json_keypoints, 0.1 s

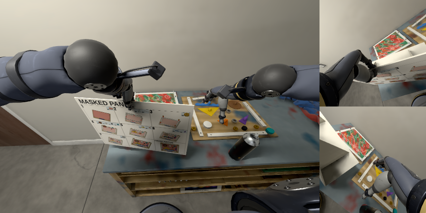R 392 -312 1159, 0 0 -100, 100 0 0, 96, tips 15 -12 123, 21 106 124, 4 106 125, -13 107 122, -28 104 102. L 435 3 1225, 4 -1 -100, -99 14 -4, 0, tips 14 -36 124, 23 -46 124, 7 -51 125, -11 -43 56, -22 -42 51. Base. Head -15 44. Camera 130 -21 1496, 69 -18 -70, -25 -97 0
{"right": {"points": [391.8, -311.8, 1279.3, 333.7, -311.6, 1159.3, 449.7, -311.6, 1159.2], "thumb": [14.9, -12.0, 123.1], "index": [21.1, 105.6, 124.2], "middle": [3.9, 106.3, 125.3], "ring": [-12.6, 106.7, 121.6], "little": [-28.2, 104.3, 102.2]}, "left": {"points": [429.8, 4.7, 1345.0, 425.1, 4.6, 1224.7, 444.9, 1.9, 1225.6], "thumb": [13.7, -35.6, 123.8], "index": [23.2, -46.1, 124.2], "middle": [7.2, -51.1, 124.7], "ring": [-10.5, -42.8, 56.1], "little": [-22.0, -41.7, 50.6]}, "base": [0.0, 0.0, 0.000], "head": [-0.255, 0.772]}

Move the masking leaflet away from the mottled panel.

{"right": {"points": [391.5, -311.2, 1279.6, 333.5, -311.2, 1159.7, 449.5, -311.2, 1159.6]}, "left": {"points": [440.2, 48.9, 1345.2, 435.3, 48.5, 1224.9, 455.2, 46.9, 1225.8], "thumb": [18.0, -55.4, 116.2], "index": [22.0, -42.8, 122.3], "middle": [5.0, -42.1, 119.7], "ring": [-10.8, -43.0, 56.0], "little": [-21.4, -41.3, 51.4]}}
